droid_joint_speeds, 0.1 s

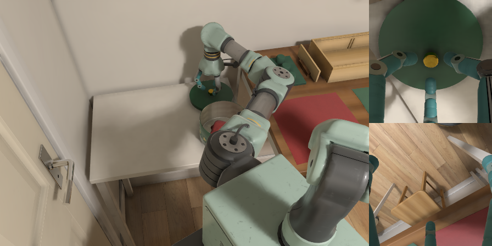R joints 89 4 -78 107 -133 127 148, 379 59 154, 0 0 -100, 0 100 0, 142, tips 0 -82 147, 71 41 147, -71 41 147. L joints 75 26 85 80 63 122 119, 312 678 52, 0 0 -100, -8 -100 0, 42, tips 0 30 147, 25 -15 147, -25 -14 146. Torso joints 290. Base. Camera -197 -73 884, 30 58 -75, 87 -50 -4

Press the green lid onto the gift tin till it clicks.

[0.00, 0.00, 0.00, 0.00, 0.00, 0.00, 0.00, 0.00, 0.000, 0.000, 0.000, 0.000, 0.000, 0.000, 0.000, 0.000, 0.000, -0.09, 0.00, 0.02, -0.03, 0.10, -0.01, 0.05, 0.76, 0.000, -0.010, 0.000, -0.010, 0.010, 0.000, 0.010, 0.000, 0.000, 0.000, 0.000, 0.000, 0.00]
